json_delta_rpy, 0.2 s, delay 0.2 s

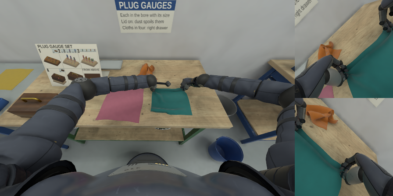R 617 -278 917, 1 0 -100, 99 16 1, 0, tips 17 45 122, 24 58 125, 6 55 124, -10 42 58, -22 41 53. L 610 -45 917, 0 0 -100, -99 14 0, 0, tips 18 -44 123, 24 -58 126, 5 -51 123, -10 -42 59, -22 -41 53. Base. Head 0 54. Camera 122 0 1494, 58 0 -81, 0 -100 0

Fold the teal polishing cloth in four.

{"right": {"position": {"x": 2.7, "y": 0.3, "z": -1.5}, "grip": 0.22, "thumb": {"thumb_x": -0.2, "thumb_y": -1.4, "thumb_z": -0.2}, "index": {"index_x": 0.0, "index_y": 2.2, "index_z": -0.7}, "middle": {"middle_x": -0.3, "middle_y": 1.2, "middle_z": -0.6}}, "left": {"position": {"x": 2.6, "y": 0.0, "z": -1.1}, "grip": 0.28, "thumb": {"thumb_x": -1.0, "thumb_y": 7.1, "thumb_z": 0.0}, "index": {"index_x": -0.1, "index_y": -3.8, "index_z": 0.2}, "middle": {"middle_x": 0.0, "middle_y": -1.5, "middle_z": 0.0}, "little": {"little_x": -0.4, "little_y": 0.0, "little_z": 1.2}}}
